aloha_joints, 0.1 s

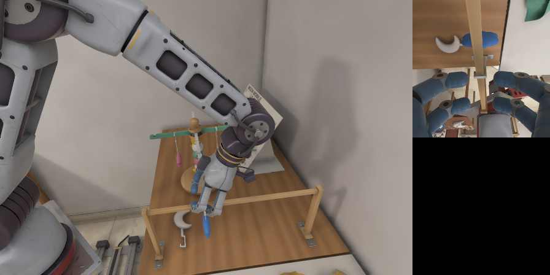R joints 41 30 104 3 75 94, 615 -269 963, -33 37 -87, -74 -68 0, 28, tips 19 -22 130, 18 22 130, -18 22 131, -18 -22 131. Torso joints 387. Base. Camera 364 -535 1382, 63 56 -53, 63 -78 -8
[0.724, 0.523, 1.818, 0.056, 1.315, 1.645, 0.23, 0.019, -0.022, 0.130, 0.018, 0.022, 0.130, -0.018, 0.022, 0.131, -0.018, -0.022, 0.131, 0.387, 0.000, 0.000, 0.000]

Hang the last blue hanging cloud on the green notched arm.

[0.718, 0.527, 1.841, 0.048, 1.292, 1.631, 0.22, 0.018, -0.021, 0.130, 0.018, 0.022, 0.130, -0.018, 0.021, 0.131, -0.018, -0.021, 0.131, 0.387, 0.000, 0.000, 0.000]
